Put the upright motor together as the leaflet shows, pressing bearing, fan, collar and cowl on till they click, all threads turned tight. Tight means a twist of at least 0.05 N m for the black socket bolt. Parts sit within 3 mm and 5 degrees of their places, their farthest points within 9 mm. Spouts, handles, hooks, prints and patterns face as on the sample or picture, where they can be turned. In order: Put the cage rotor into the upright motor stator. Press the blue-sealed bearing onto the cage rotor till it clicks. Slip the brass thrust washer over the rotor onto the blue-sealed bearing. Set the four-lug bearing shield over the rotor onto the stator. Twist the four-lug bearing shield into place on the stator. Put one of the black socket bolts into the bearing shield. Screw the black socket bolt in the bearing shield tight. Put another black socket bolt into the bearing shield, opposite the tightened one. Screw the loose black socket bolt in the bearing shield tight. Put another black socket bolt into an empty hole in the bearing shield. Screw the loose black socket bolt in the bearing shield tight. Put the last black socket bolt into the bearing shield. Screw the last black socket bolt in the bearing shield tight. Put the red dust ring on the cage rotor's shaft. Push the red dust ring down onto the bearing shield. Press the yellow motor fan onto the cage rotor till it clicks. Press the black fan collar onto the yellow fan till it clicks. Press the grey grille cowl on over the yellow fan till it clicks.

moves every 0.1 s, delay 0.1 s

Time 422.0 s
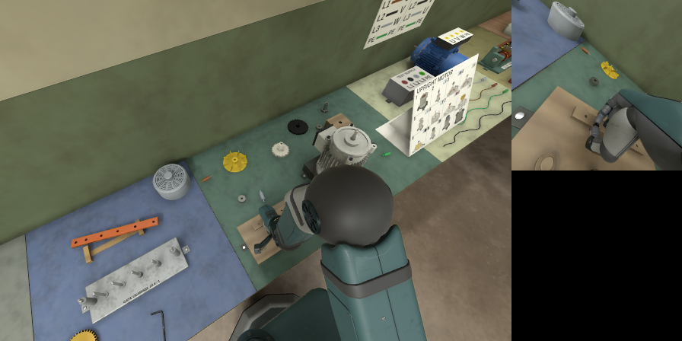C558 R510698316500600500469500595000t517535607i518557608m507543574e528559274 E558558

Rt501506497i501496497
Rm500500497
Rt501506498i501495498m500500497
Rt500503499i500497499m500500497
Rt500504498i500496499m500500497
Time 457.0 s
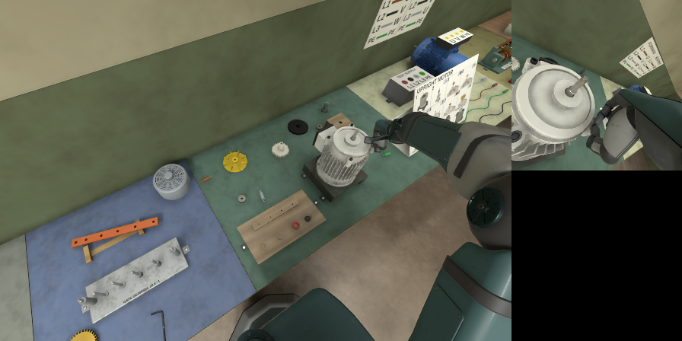C558 R600647365509600498521500598000t517537606i519556608m506545563e568549265 E558558

R501501499501506504500
R501501499501506504500
R501502499501506504500
R501502499501506504500
R501502499501506504500
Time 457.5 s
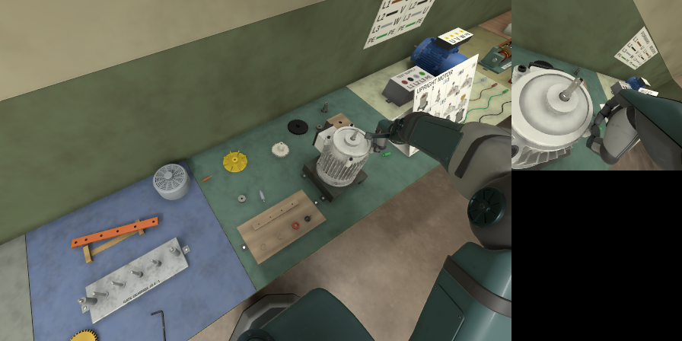C558 R600647365501600499531500595000t517537606i519555608m506545563e569549266 E558558

R501502499502506504500
R501502499502506504500
R501502499502506504500
R501502499501506504500
R501502499501506504500
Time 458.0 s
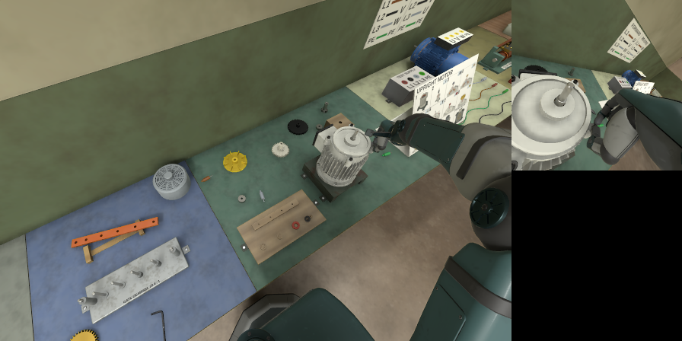C558 R600647365495600503541500591000t516537606i519556608m506545563e569549265 E558558

R501502498502506504500
R501502498502507504500
R501502498502506504500
R501502498502506504500
R501502498502506504500t506522483i505480486
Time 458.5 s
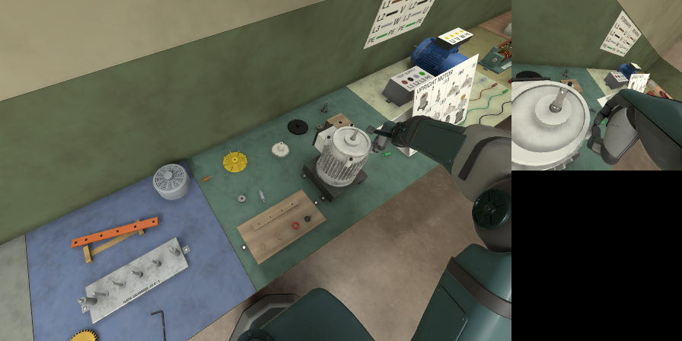C558 R600647365488599507550500586000t516537606i519556608m506545563e569548265 E558558

R501502498502506504500
R501502498503506504500
R501502498503506504500
R501502498502505503500
R500502498501503502500
